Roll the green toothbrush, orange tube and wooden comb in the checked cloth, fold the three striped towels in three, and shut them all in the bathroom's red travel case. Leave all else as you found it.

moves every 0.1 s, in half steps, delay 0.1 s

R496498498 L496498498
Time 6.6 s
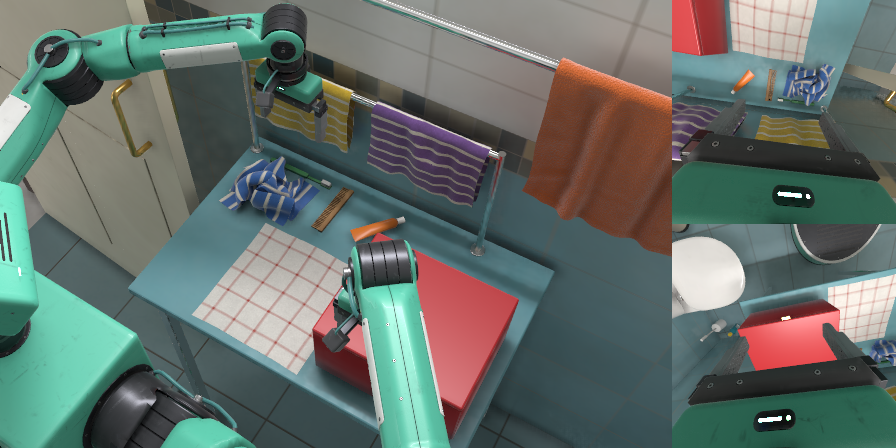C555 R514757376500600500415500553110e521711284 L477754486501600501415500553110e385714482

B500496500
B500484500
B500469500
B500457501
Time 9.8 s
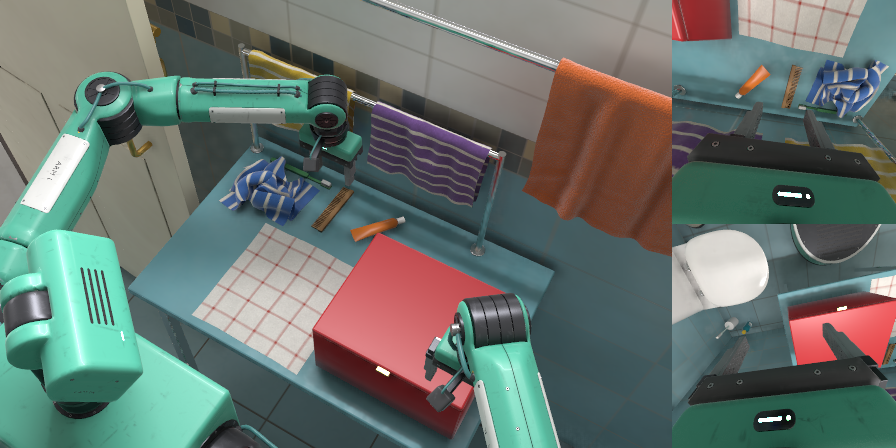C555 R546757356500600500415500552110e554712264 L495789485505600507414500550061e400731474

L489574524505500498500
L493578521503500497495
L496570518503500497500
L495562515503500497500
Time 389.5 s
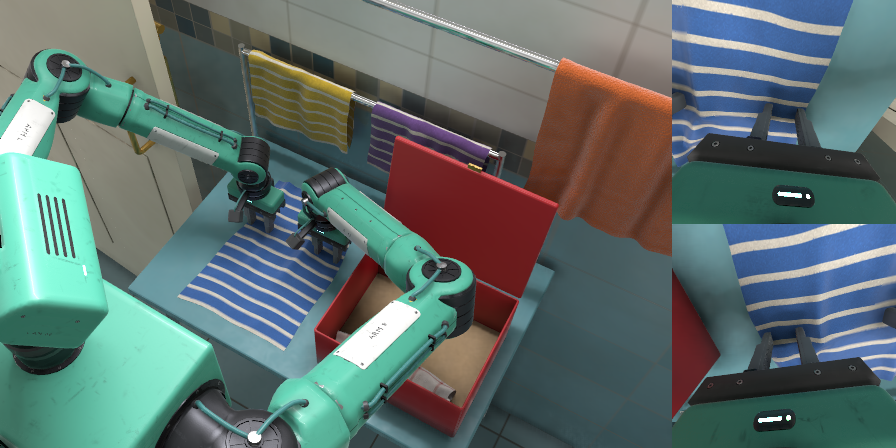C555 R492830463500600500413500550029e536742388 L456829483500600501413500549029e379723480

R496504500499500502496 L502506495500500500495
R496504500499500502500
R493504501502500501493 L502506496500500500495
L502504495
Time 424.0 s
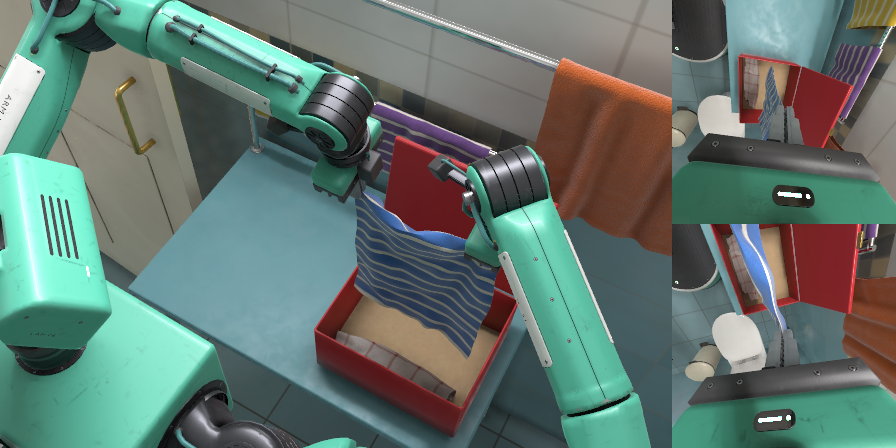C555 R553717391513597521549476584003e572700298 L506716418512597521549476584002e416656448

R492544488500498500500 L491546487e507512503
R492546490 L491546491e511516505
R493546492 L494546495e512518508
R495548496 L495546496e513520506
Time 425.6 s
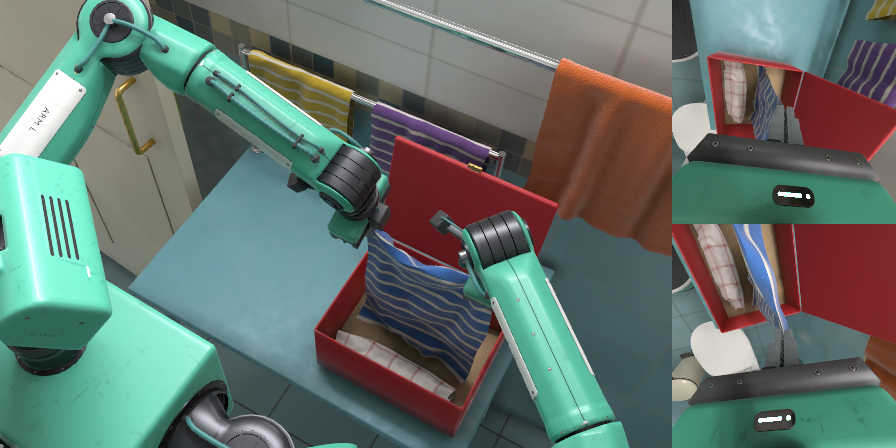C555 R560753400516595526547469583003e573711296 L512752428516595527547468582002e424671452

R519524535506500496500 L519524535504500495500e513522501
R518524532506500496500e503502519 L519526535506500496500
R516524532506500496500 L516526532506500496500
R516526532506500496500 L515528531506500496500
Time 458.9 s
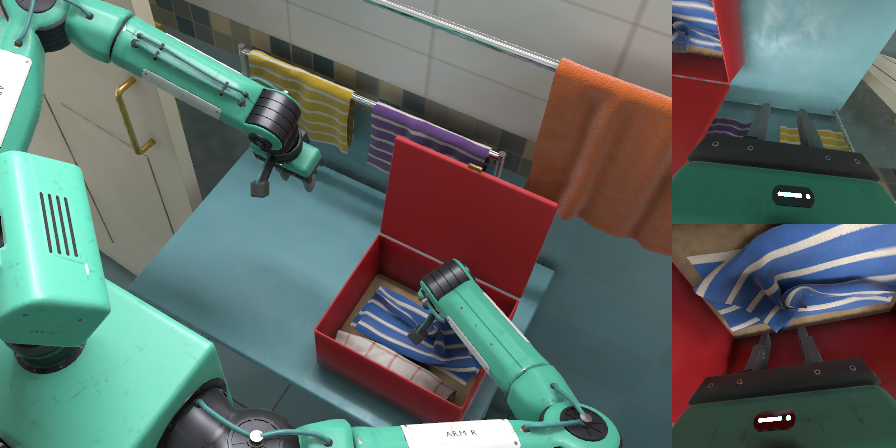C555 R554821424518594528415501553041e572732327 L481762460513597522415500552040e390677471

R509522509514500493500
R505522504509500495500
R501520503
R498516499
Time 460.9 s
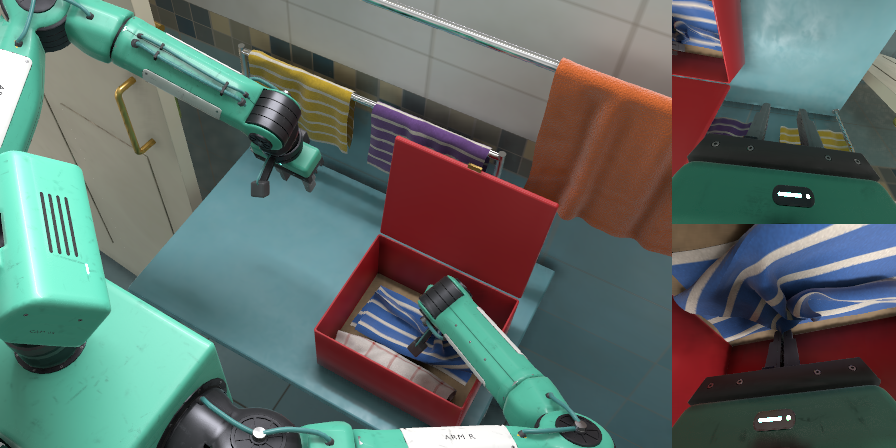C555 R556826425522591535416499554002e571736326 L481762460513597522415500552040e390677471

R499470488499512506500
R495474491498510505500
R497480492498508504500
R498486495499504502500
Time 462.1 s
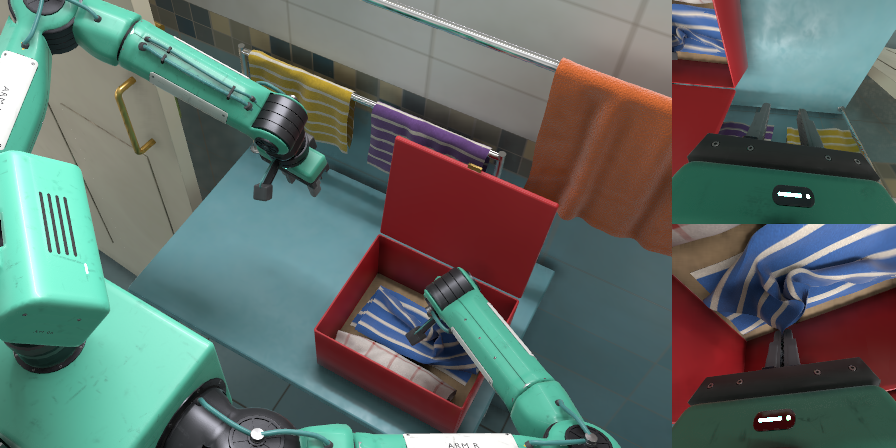C555 R556818421519593531426493566002e572733321 L484762457513597522420497560040e393677471

R502488490503518508500 L547514464504536511500
R502488490502518510500 L544516465505536509500e559514481
R502490490502520510500 L541516468505534509500e558510478
R502490490501520507500 L540516470505532509500
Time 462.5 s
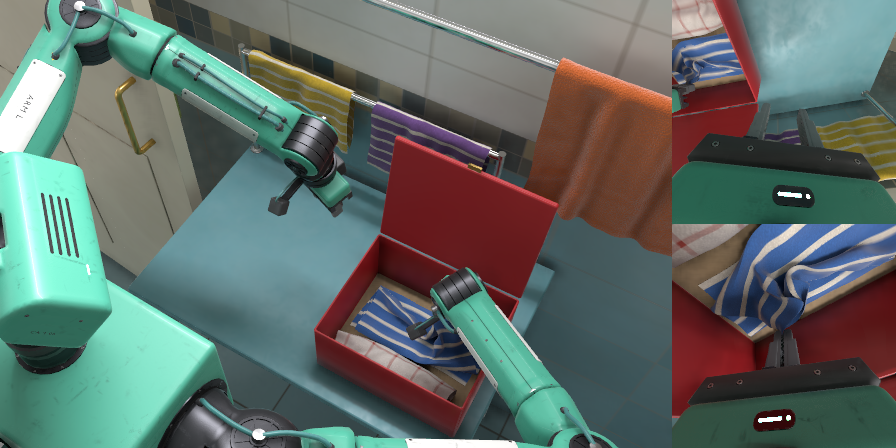C555 R557817419517594530436487575002e573732319 L495766450511597523438489578040e406679467

R502490490501520507500 L537518471505532509500
R502492490503522508500 L534522474505532509500
R502492490503522508500 L533522475505530509500
R502492490501522507500 L530522476505530509500
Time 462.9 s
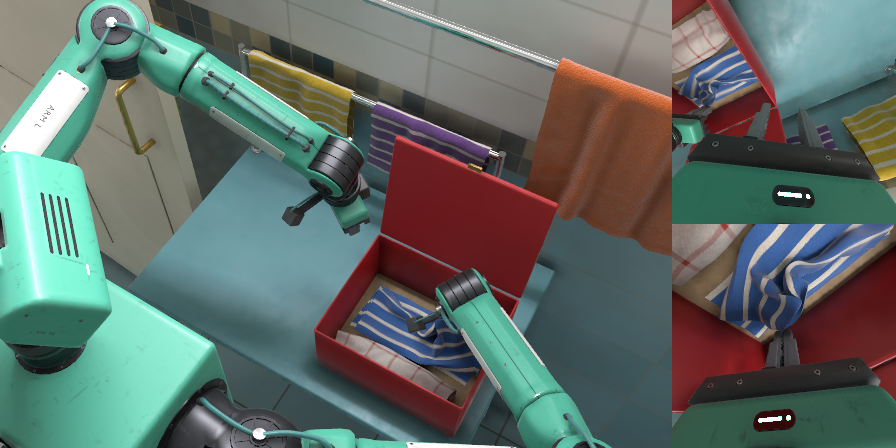C555 R558815417516594529450482585002e573732316 L504771444510597524460482590040e417683463

R501492492501522507500 L525522478505530509500
R501494492501524507500 L522524481503528508500
R502496490502524505500 L518524484503526508500e532518482
R502496490502524505500 L517524488504526506500
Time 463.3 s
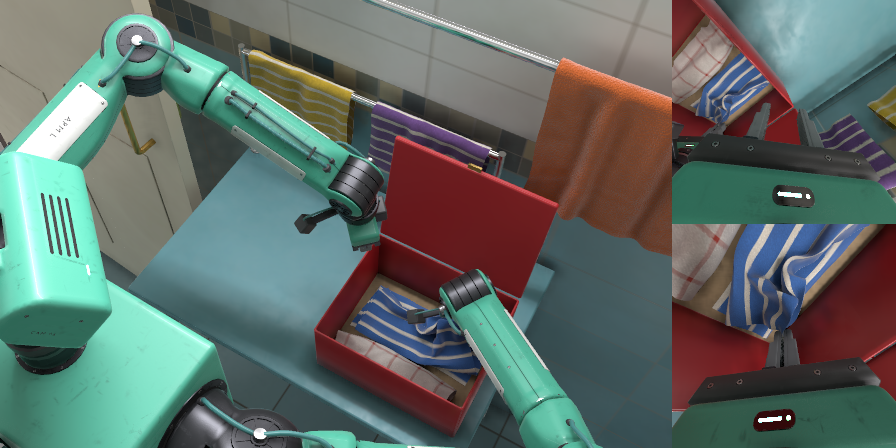C555 R559814415516595528466479592002e573732315 L510776440508597525482477596040e425688459

R502496490502526505500 L514526489504526506500
R502498490500526504500 L511528490503526508500
R502498490500526504500e501498503 L509530491503524508500
R504498491502528505500 L508532493503524508500
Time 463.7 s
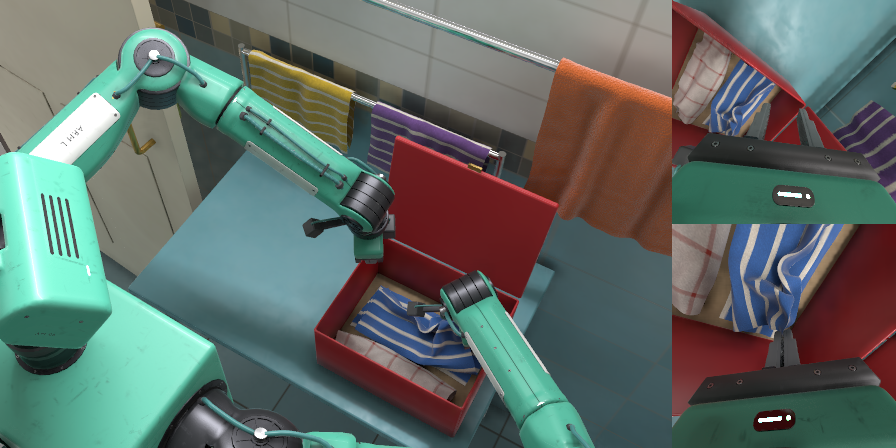C555 R560814413517595525485477596002e572733313 L513782438507596526502474597040e430692456

R505498489502530505500 L508534493505524509500
R503498488502532505500 L508534493505524509500
R502498490502534505500 L508536493503524508500e522526486
R502496490503534503500 L505540494502524510500e523528484
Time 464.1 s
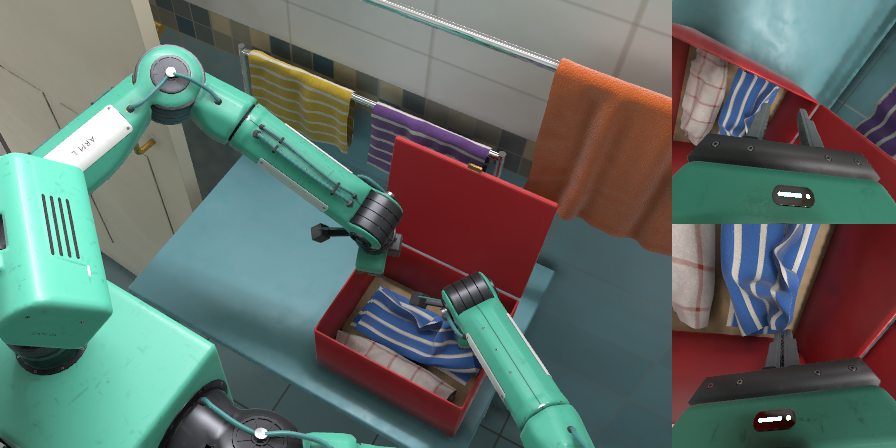C555 R562814411519596523509475597002e572733312 L516790436505596527522472594040e435697453

R503496493503534503500 L504540495502522510500e523532484
R504498491502534505500 L502542495503522508500
R502498490500534504500 L502538496501520507500e511542494
R501498492501530503500 L500534496501516507500e504552500
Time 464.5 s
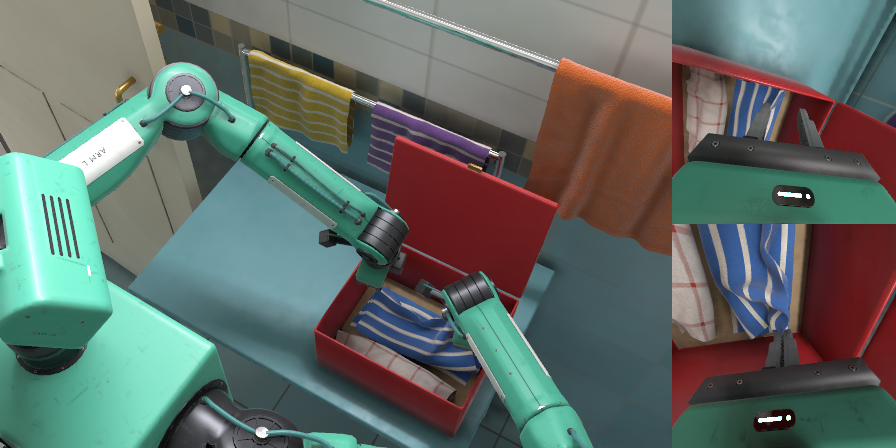C555 R563814409521596519534475590002e572734312 L517800435503596528539473588040e439703450

R500498496502522501500 L498524499502512505500e503538499
R499498497502514501500 L496518500501510503500
R499496497500508500500 L498506499
L498500499
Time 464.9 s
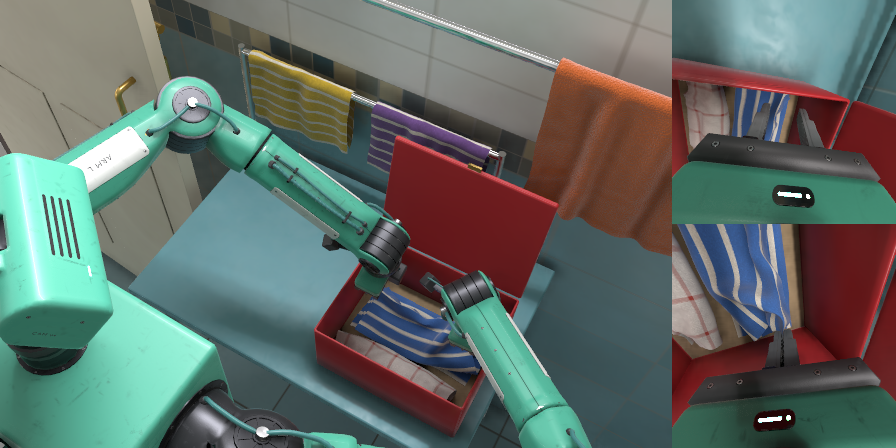C555 R564814408523596517547474584002e572735312 L517805435502596529548474584040e440710450

hold
hold
hold
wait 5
R498498499501500503500 L499508502497500501500
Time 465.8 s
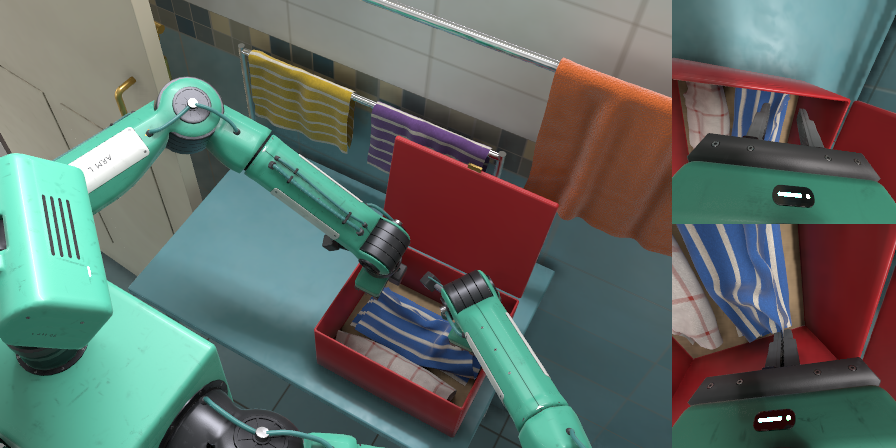C555 R564814408523596516548474584002e572735312 L518805435502596529548474584040e440710450

L503520503495500502500
R499498497500498504500 L506534505492500503500
R500498500501498507500 L506542507490500502497
R500498500501498507500 L504544506491502500500
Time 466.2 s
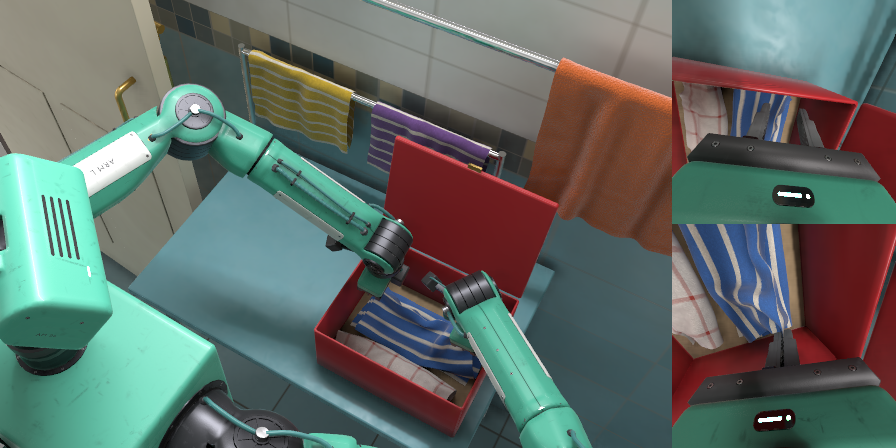C555 R564814408521596517548475584002e572734312 L519810436500597525548478585040e440715450

R500498500501498507500 L505542504
R498498499500498509500 L503538503498500499500
R500498500500498509500 L500534500
R500498500502500505500 L498526499e501536492
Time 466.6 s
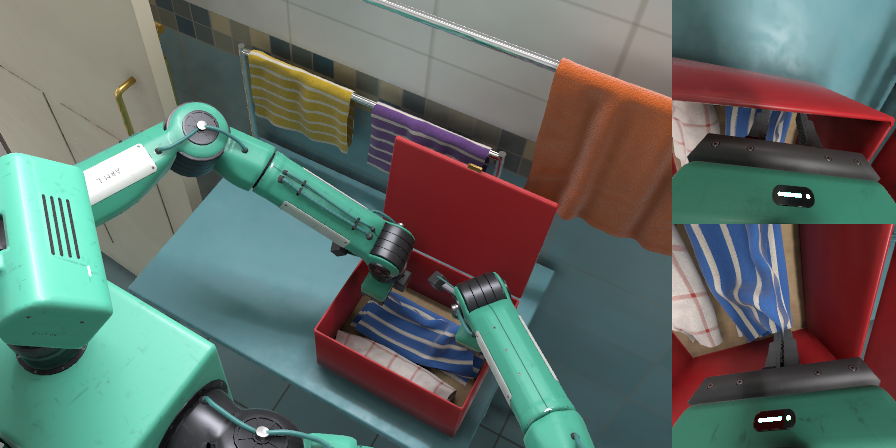C555 R564814408514597518548478585002e572734310 L520819437500598521549482585037e440723449

R498500499500500504500 L498516499e495534498
R498500499 L496506500
hold
L498498499
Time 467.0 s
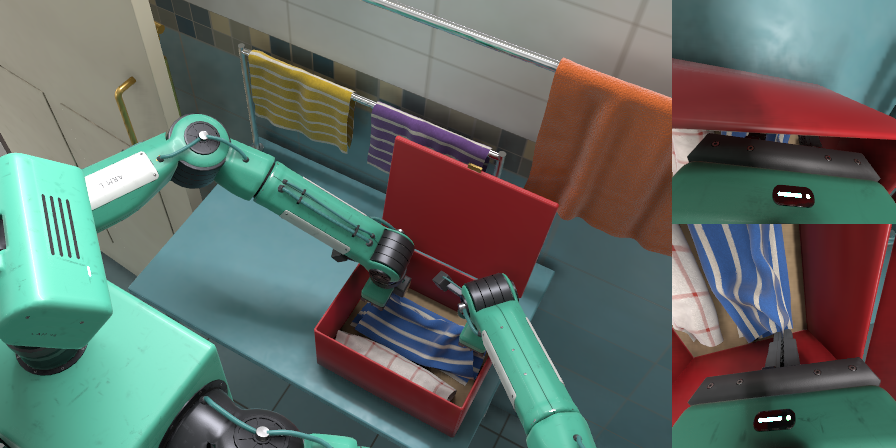C555 R565815408510598518548479585002e572734310 L520824437500598521549482586037e440729448

hold
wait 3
L498500499
L498504499
L498508499
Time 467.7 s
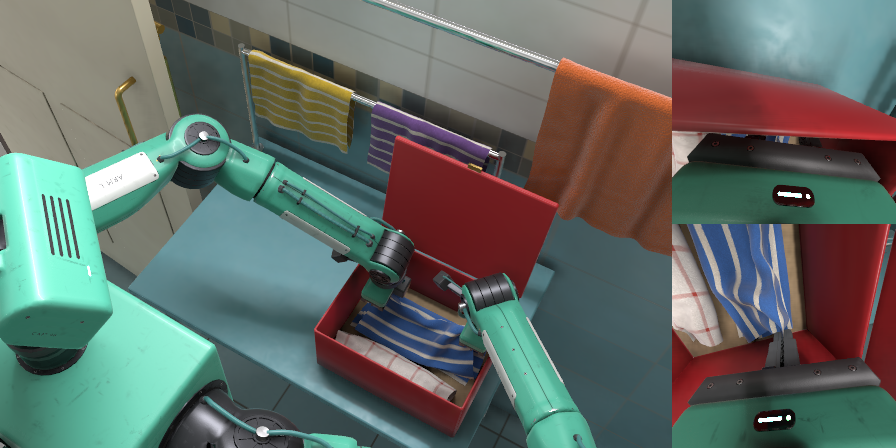C555 R565815408510598518548479585002e572734310 L520824437500598521549482585037e440729448

L498510499
L498510499
L496510498
L496498498
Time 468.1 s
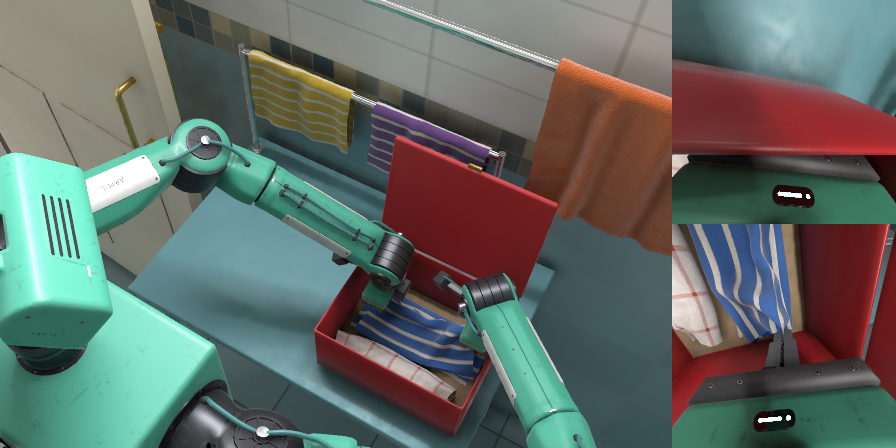C555 R565815408510598518548479585002e572734310 L520826437500598521549482585037e440731448

hold
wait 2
L497498501
hold
L497498501500500500488
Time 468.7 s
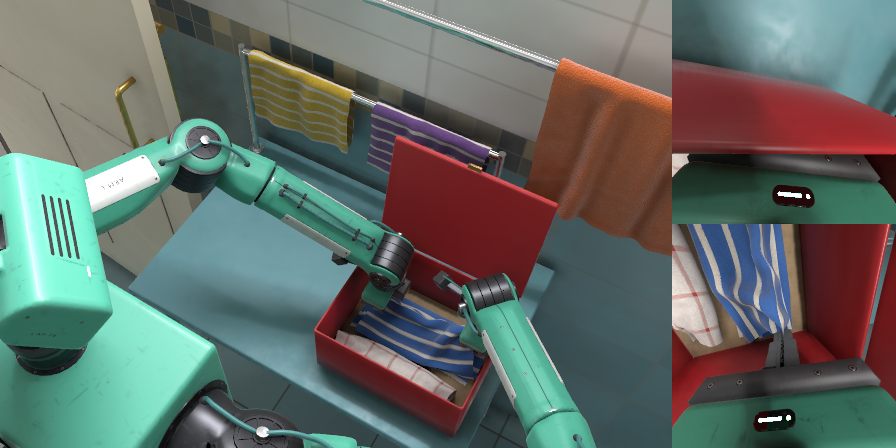C555 R565815408510598518548479585002e572734310 L520826437500598521549482585037e440731448

hold
hold
hold
L496498498500500500490
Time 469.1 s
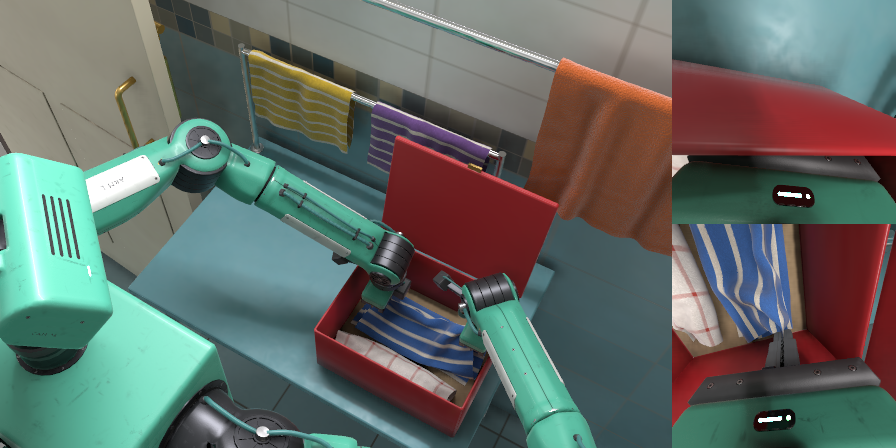C555 R565815408510598518548479585002e572734310 L520826438500598520549482586025e440731448

L498498499500500500490
L498498499501500498497
hold
L496498498500500500500
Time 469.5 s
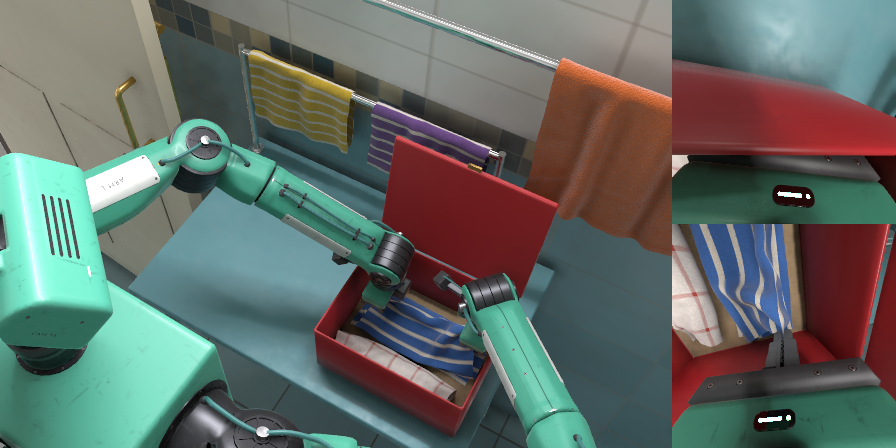C555 R565815408510598518548479585002e572734310 L520826438500598521549482585012e440731448

hold
L498498499500500500494
L498496499500500500494
L498496499500500500495
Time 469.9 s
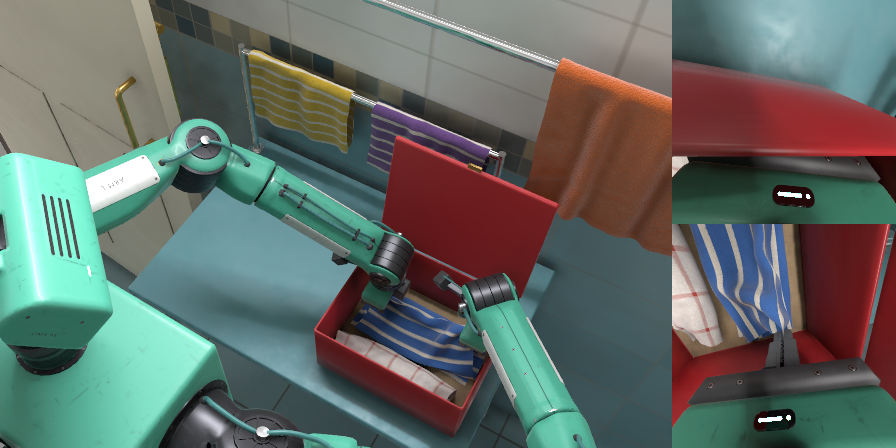C555 R565815408510598518548479585002e572734310 L520826438500598521549482585003e440731448

hold
hold
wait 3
R498492499 L495486498499500497500
R496486498 L493472497500500496500
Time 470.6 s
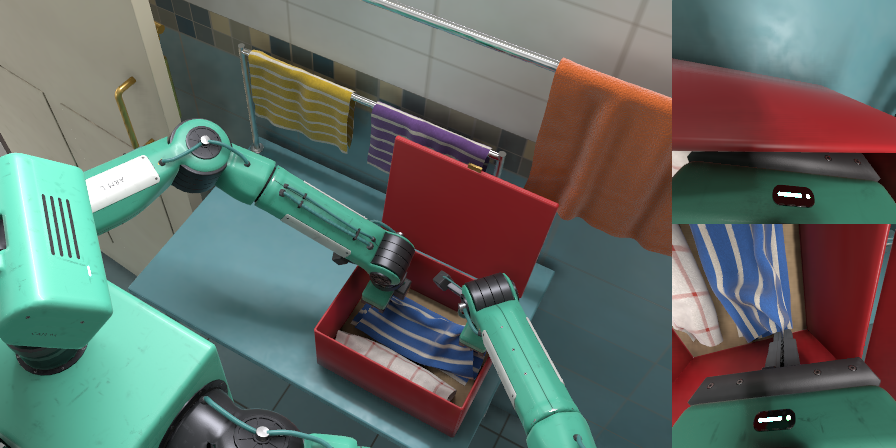C555 R565815408510598518548479585002e572734310 L520826437500598520549482586002e440731448

R496480498501500498500 L493458497501500494500
R496478498 L491452496501502494500
R496476498 L491446496501502494500
R496476498 L492446494501500494500e492462514
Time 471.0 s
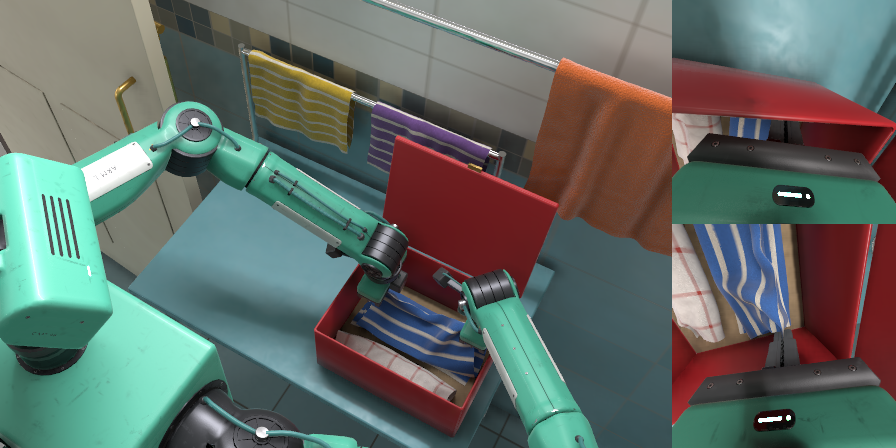C555 R564811408511598518548479585002e572733309 L519817436505598521549480585002e437726452

R496478498501500498500 L494452495500500496500
R496480498 L494458495500502496500
R498484499 L493468497
R498488499 L496476500500500496500
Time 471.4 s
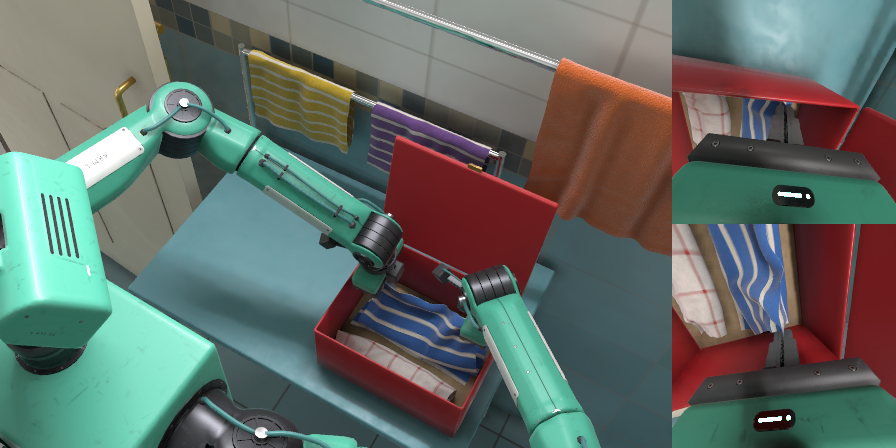C555 R564807408512598519548478585002e573731308 L518807435508597521548478585002e434718455

R498494499502502501500 L496488498
R498496499
hold
hold
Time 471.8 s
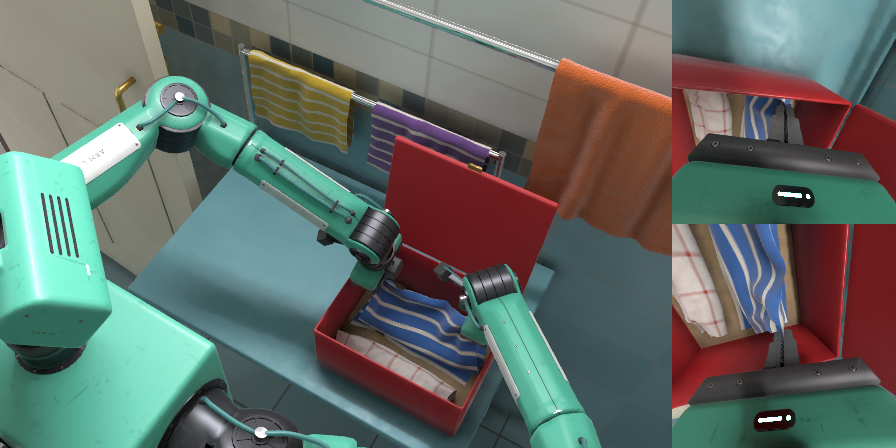C555 R564806408511597519549478585002e573731308 L518805435510597520548477585002e433716456

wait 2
R496494498 L496494498
R495476496 L495476496
R494454493498500499500 L494454493500502500500
R490430489e500492500 L492430490497502501500e492460507
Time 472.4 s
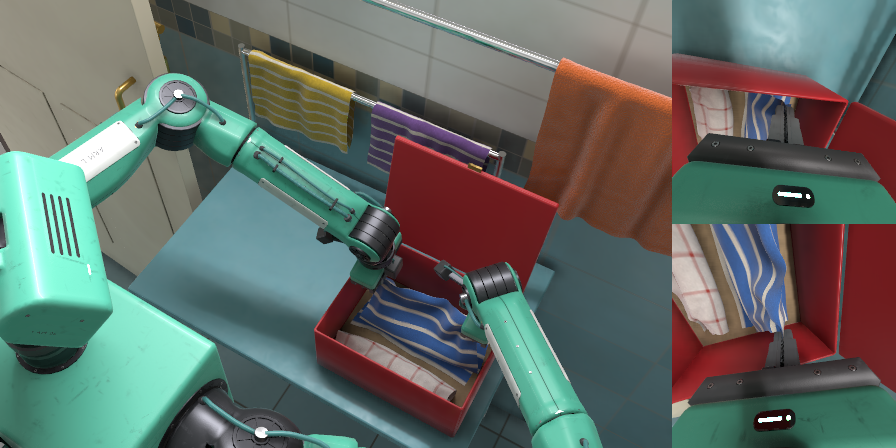C555 R564803407512597519549478584002e573730307 L518802435510597520548478585002e433715457

R489414486497502501500e504474491 L490412489496502500500e489450510
R489406486497502503500 L491404487e489448506
R489404486 L490404489497502501500e487452505
R488406488497500501500 L490406489e488456503
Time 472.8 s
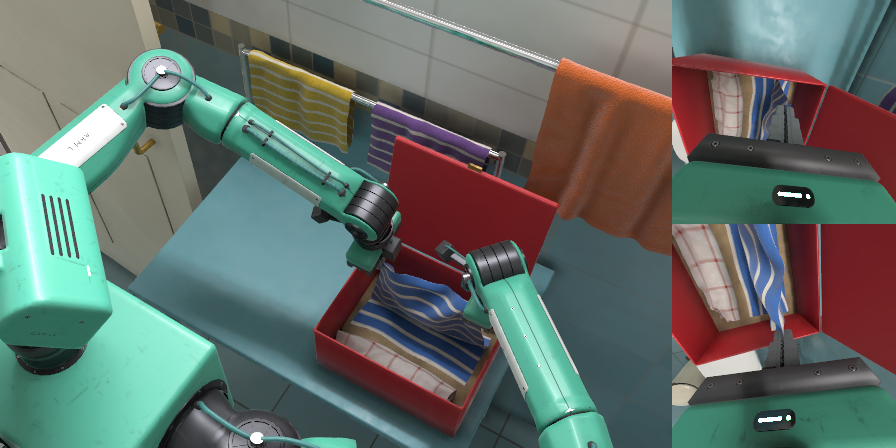C555 R562784405511598517549480585002e573724304 L516784432510598518550479584002e430704459

R490404489497502501500 L490404489496500500500e488454501
R492404490497502503500 L492404490e490452498
R491404491497500503500 L491404491497500501500e491454496
R489404491 L491404491e492456494
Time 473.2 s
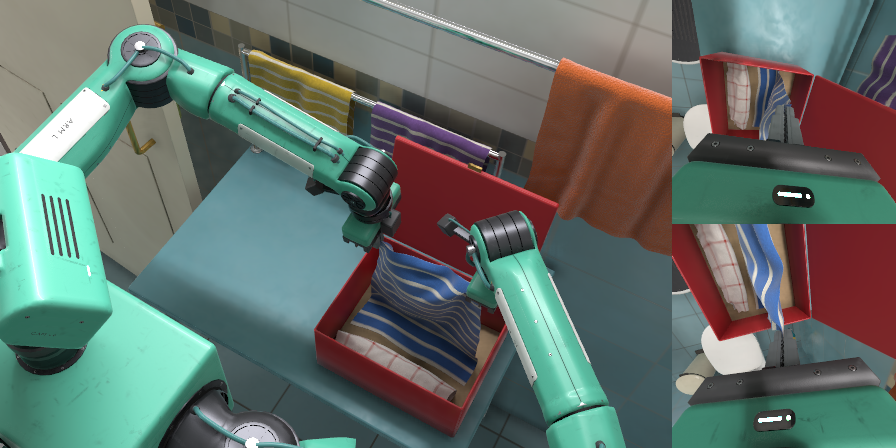C555 R561764403510598516550482584002e574718303 L515763430510598516550481585002e426693459

R488402492497500501500 L491404491497500501500e493456492
R488402492496500500500 L491404491497500503500e493460490
R489404491496500500500 L488404492e494460489
R487408490497500503500 L487408490498500504500e492460488
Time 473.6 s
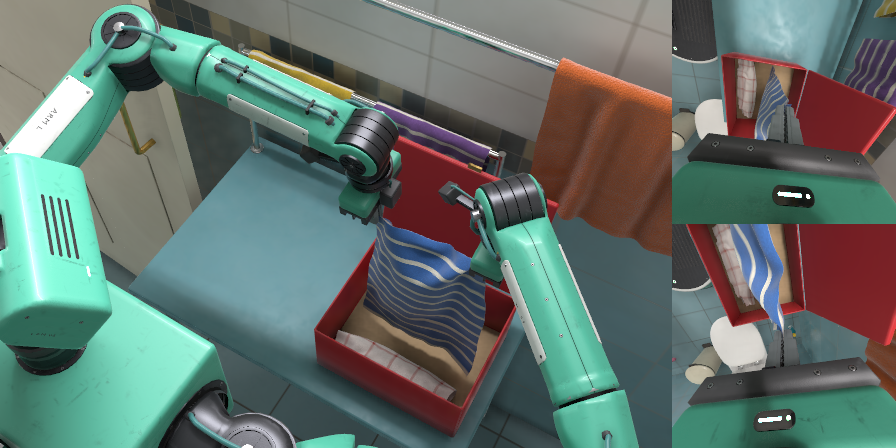C555 R559743401509599514550484585002e574712305 L513742428508599514550484585002e424683458

R483408490497500503500 L485406489497500503500e492460488
R474404488495500502500 L476402489497500503500e487460490
R466400489495500502500e498446530 L467400491495500502500e479460493
R452412494494500504500e493432525 L455412493494500504500e472464498
